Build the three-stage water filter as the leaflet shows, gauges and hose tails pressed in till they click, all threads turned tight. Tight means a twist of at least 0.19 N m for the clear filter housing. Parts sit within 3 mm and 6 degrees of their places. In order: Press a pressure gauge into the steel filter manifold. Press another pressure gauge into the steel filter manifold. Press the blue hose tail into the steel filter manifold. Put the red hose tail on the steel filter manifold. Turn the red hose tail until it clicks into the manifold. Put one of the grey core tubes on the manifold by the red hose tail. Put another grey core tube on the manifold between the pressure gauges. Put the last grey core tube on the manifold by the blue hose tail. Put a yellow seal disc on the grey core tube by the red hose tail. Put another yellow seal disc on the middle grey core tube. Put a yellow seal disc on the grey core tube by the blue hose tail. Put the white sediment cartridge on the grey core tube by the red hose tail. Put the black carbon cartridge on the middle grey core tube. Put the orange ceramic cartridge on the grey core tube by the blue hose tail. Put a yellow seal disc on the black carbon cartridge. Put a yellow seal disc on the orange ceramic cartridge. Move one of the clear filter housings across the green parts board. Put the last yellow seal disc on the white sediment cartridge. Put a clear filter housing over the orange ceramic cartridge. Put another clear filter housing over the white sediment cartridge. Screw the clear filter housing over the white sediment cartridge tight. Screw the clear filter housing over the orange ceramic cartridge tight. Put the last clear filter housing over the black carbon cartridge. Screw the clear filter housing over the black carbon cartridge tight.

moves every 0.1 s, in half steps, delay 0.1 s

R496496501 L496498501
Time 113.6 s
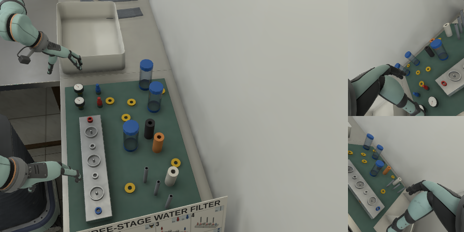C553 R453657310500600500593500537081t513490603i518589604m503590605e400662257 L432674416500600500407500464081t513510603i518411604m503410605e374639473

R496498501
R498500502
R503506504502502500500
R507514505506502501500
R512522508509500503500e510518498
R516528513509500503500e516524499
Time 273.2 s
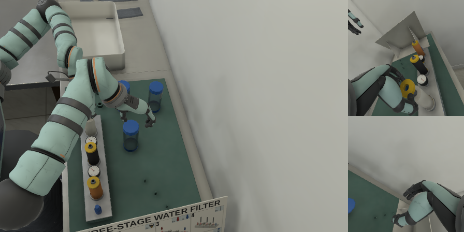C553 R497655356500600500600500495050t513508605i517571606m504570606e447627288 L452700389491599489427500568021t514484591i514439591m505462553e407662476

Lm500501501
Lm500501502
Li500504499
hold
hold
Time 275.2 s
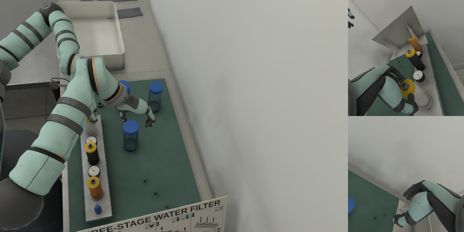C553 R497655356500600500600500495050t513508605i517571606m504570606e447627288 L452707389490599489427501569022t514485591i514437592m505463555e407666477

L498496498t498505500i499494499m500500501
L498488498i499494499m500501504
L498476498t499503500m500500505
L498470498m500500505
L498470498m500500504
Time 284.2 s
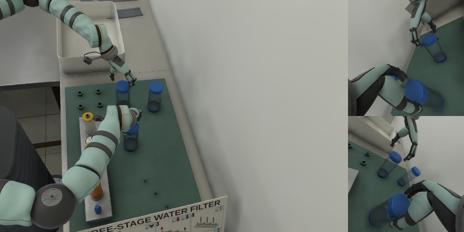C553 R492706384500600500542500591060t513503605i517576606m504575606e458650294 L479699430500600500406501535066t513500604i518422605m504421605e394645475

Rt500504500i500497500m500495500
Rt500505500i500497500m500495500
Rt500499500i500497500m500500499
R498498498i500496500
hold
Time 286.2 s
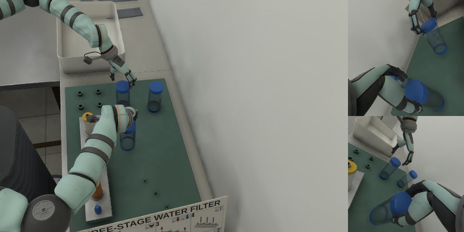C553 R488693376501600500536499593050t513508605i518571606m503570605e457642284 L479699430500600500406501535066t513500604i518422605m504421605e394645476

R468428428498474502500
R468430428498472502500
R468432428500472502500
R465434427500472502500
R463436425498472500500
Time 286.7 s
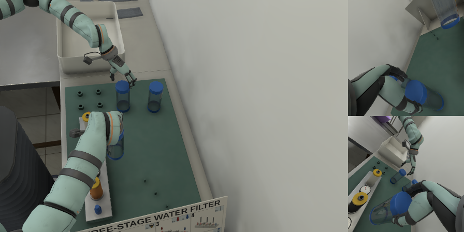C553 R479673355501600501510499599050t513508605i518571606m503570605e450632262 L479699430500600500406501535066t513500604i518422605m504421605e394645475

R463440423498474500500
R462446419500474502500
R464464421500478502500
R467486426498482502500
R475506449498488502500
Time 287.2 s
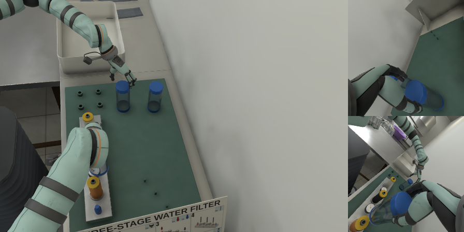C553 R470661336501600501489499599050t513508605i518571606m503570605e440628249 L479699430500600500406501535066t513500604i518422605m504421605e394645475

R488520476500494502500
R495518493
hold
R498498500
hold
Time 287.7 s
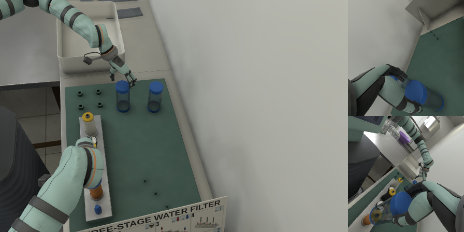C553 R467665329500600501483499599050t513508605i518571606m503570605e436629244 L479699430500600500406500535066t513500604i518422605m504421605e394645475

Rt502523496i499486498
hold
hold
hold
hold
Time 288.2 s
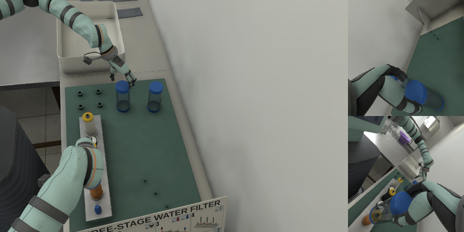C553 R467665328500600501483499599050t514508605i517571605m503570605e436629244 L479699430500600500406501535066t513500604i518422605m504421605e394645475

R498500500 L498500500
R498516502e502502502 L498514500
R501536504 L500528502500500502500t500496500i500503500m500503500
R500558502 L500532502t500494500i500505500m500505500
R500578500 L498526500t500494500i500505500
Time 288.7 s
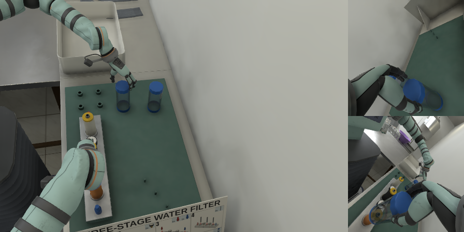C553 R468671329500600501483499599050t514508605i517571605m503570605e437632244 L479704430499600500406500535063t513498604i518423605m504423605e395648475

R498582498 L498514498t500494500i500505500m500505500
R496576499 Lt500495500i500505500m500505500
R496560499 Lt500499500i500505500m500505500
R496540501t500523497m501491498 Lt500496500i500503500m500501500
R498518500 Lt501486500i500507500m500503500
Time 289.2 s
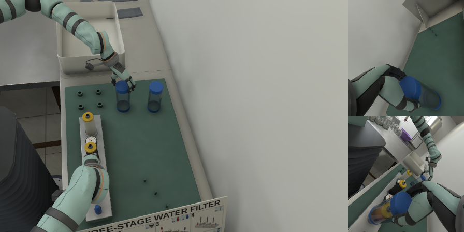C553 R468692329500600501483499599050t514508605i517571605m503570605e437641244 L479707430499600500406500535054t513494604i518429605m504428605e395649474

R498504500 Lt501477497i500512499m500505499
Lt501476497i499514499m500507499
Lt501476496i499515498m500509498
Li499516498
hold
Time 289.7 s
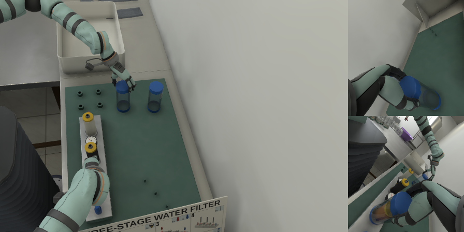C553 R468694329500600501483499599050t513507605i517571605m504570605e437642244 L479707430499600500406500535051t513491604i518429605m503428605e395649474

hold
hold
hold
R498494502 L496498503
hold
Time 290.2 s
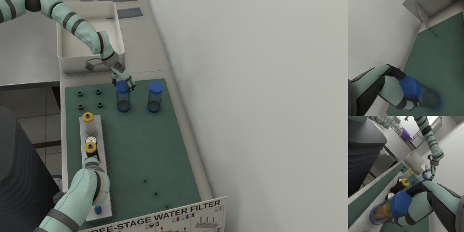C553 R468693329500600501483499599050t513507605i517571605m504570605e437642244 L479707430499600500406500535051t513492605i518429605m503428605e395649474

hold
L498498500
hold
hold
hold
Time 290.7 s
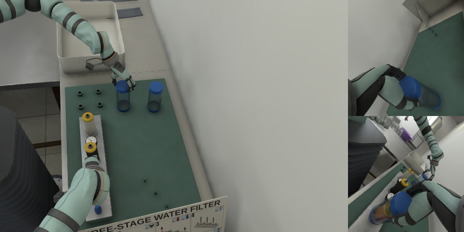C553 R468693329500600501483499599050t513507605i517571605m504570605e437642244 L479707430499600500406500535051t512492605i518429605m503428605e395649474

hold
hold
hold
R498502498
R497506496
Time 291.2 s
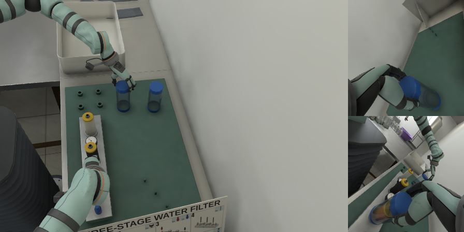C553 R468693329500600501483499599050t513507605i517571605m504570605e437642244 L479707430499600500406500535051t512492605i518429605m503428605e395649474

R498510498
R496510499
R496506501
R498500500
hold
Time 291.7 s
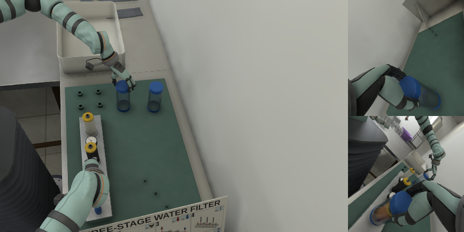C553 R468696329500600501483499599050t514508605i518572605m504571605e437643244 L479707430499600500406500535051t512492605i518429605m503428605e395649474

R502498500500500500500
L500494498
R500498498 L498478498500496500500
L497454494500492500500
L493430481502484500500
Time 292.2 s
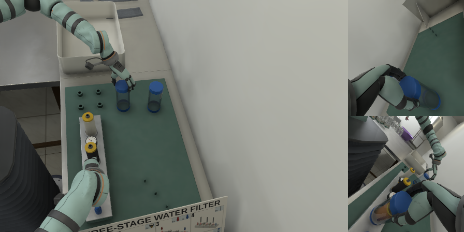C553 R468696329500600500483500599050t514508605i518572605m504571605e437643244 L479704430499600500406499533051t512492605i518429605m503428605e395646475

Rt498522496i499485499 L486412464502476500500
L479408451500470500500
L474410442500466500500
L469416438500464500500
L465420437500462500500
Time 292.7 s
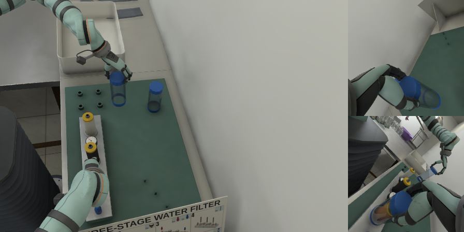C553 R468696329500600500483500599050t514508605i518572605m504571605e437643244 L474682419500600500400500507051t512492605i518429605m503428605e399632472

L460426434500462500500
L458430430500464500500
L451434429500464500500
L445442426500466502500
L441464429500470502500
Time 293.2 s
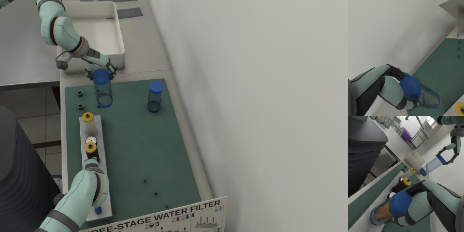C553 R468696329500600501483499599050t514508605i518572605m504571605e437643244 L464665402501600500403501476051t512492605i518429605m503428605e406617463

L443488439500476502500
L461512462500484502500
L481526485500492500500
L493518497
hold
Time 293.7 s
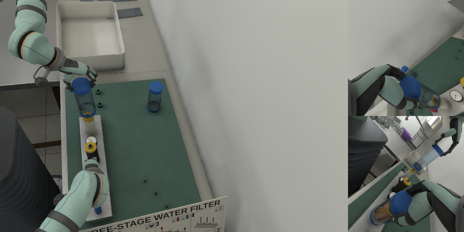C553 R468696329500600501483499599050t514509604i518572605m504571605e437643244 L453664389500600500410500457051t512492605i518429605m503428605e411605449

hold
hold
hold
hold
hold
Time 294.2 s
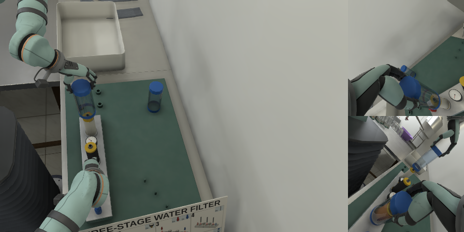C553 R468696329500600501483499599050t514509604i518572605m504571605e437643244 L453665389500600500409500457051t512492605i518429605m503428605e411605449

hold
hold
L497516496
L497538492
L497562494
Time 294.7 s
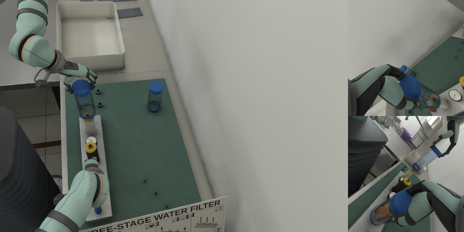C553 R468696329500600501483499599050t514509604i518572605m504571605e437643244 L453666389500600500410500457051t512492605i518429605m503428605e412606449

L498578498
L498582500
L498578500
L498560498
Rt497521497 L496542501
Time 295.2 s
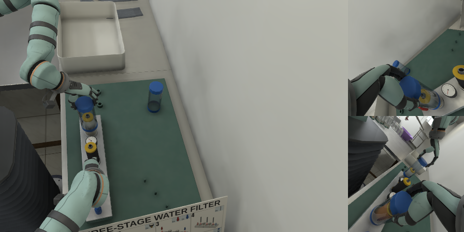C553 R468696329500600501483499599050t514509604i518572605m504571605e437643244 L453687388500600500409500457051t512492605i518429605m503428605e418618447

L496522501
hold
hold
hold
hold
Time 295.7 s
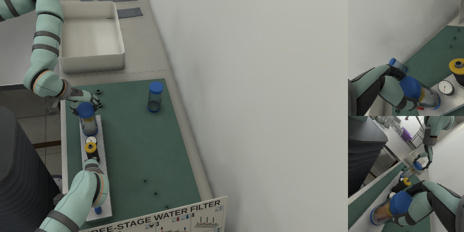C553 R468696329500600501483499599050t513509605i518572605m504571605e437643244 L452693388500600500409500457051t512492605i518429605m503428605e420623446

L500500500
L500506500
L500510498
L500512498e504520499
hold
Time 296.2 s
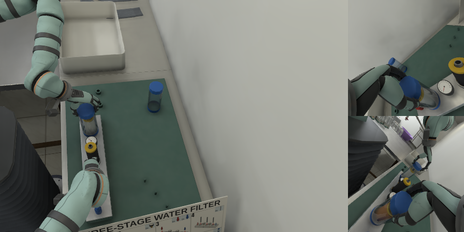C553 R468696329500600501483499599050t513509605i518572605m504571605e437643244 L453695388500600500410500457051t512492605i518429605m503428605e420624446

L498500500
Lt505478497
hold
L498496498t505480497i499515499m501510499
R500498500t498519497i499487499m500491498 L497496505t505482497i499514499m501509499
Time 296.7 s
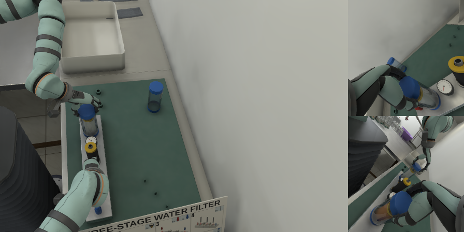C553 R468696329500600501483499599050t513508605i518572606m504571605e437643244 L453696388500600500409500458050t511490604i518428605m503427605e420626447

R498498500t498517498i499488499m500492499 L497496509500502500500t505483498i499513499
R496498501500508500500t498516498i499489499 L497496507500512500500t503484498m500508499
R498498502500520500500t498515498 L497496505500526500500t500484498i499512499m500507499
R498498502498538498500i500490499 L496498503500550500500m500506499
R498498500498556498500m501493499 L496498503500572500500t498485498i500511499
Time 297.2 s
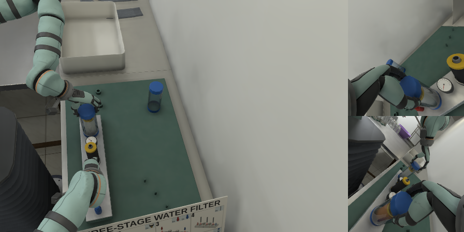C553 R467696329500600501490499600051t512508604i517571605m504571605e436642244 L453696389499600500406499467051t516491605i517428605m503428605e418628451

R500498500500568500500t500515499 L496498503498590500500t498485498
R500498500500574500500 L498498502498600500500e444516564
R498498500500576498500 L498498502500602500500
R498498500500576498500t501515499i499492500 L496500503500602500500t497485498
R498498498502574500500m499493499 L498500502498600500500
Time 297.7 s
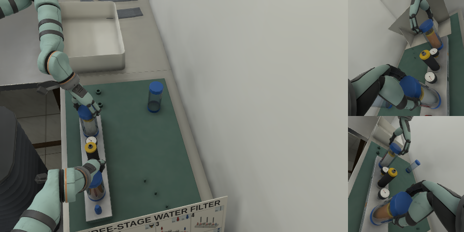C553 R467696329500600499551500586051t511507604i518571605m505571605e433638240 L452696389499600501412498548051t515491604i517428605m503428605e406633466

R498498500502572500500t502515499 L500498502498594500500t498486499e497516505
R498498500500574500500i499491500 L500498502498596500500
R500498500500574500500 L500498502498600500500
R500498500500576500500 L500498500498602500500
R498498500500576500500e547500563 L500498498498602500500
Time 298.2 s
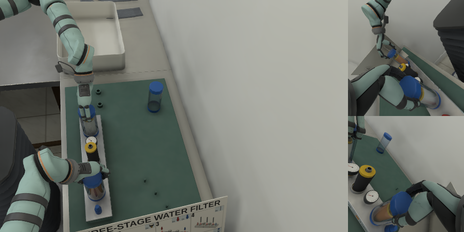C553 R467696329500600500594500533051t512507605i518571606m504571605e440642247 L452697389500600501486499599051t514492605i518429605m503428605e406638467

R498498500500572500500 L500496498498598502500t497485498i500510500m501505500
R498498500500566500500t502512499i499492500m500494499 L500498498498588502500t497487499i500508500m501504500
R498498498498548500500t501505500i500497500m500498500 L499498496498566500500t499495500i500503500m500502500
R498498498498530500500t501500500i500501500m500501500 L499498496500542500500t500501500i499500500m499500500
R498498500500508500500t500499500i500502500 L499498496502514500500t500501500i499499500m499499500
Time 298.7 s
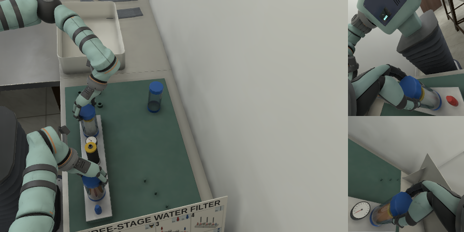C553 R468696329500600500596500472052t512507605i518571606m503571605e450640262 L452697390500600500563500577052t514493605i518429605m504428606e417644454

R498498498500482500500t500499500i500502500m500502500 L497498496500486500500t499501500i499498500m500498500
R498498498500452502500t501498500i500503500m500502500 L498498498500456500500t499502500i500497500m500497500
R496498501500428502500t500496500i500505500m500505500 L498496500500432500500t499504500i500495500m500495500
R496498499500410500500t500495500i500504500m500505500 L496496499500414500500t499505500i500495500
R496498499500398500500 L496498501500404500500t499503500e458476550
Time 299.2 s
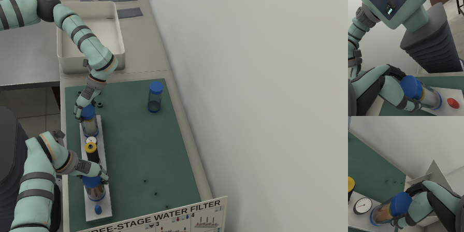C553 R468697329499600500600501500058t513504605i518575606m503574605e446643255 L453697389500600500543500590059t514496605i518425605m503425606e413644458

R496496499500394500500t500498500 L496498501500400498500
R498496498502392500500 L498496502502400498500
R500498500502396502500t500501500 L498498502500404500500
R502496500502400500500 L498498500498406500500
R504496499504400499500 L498498500500406500500
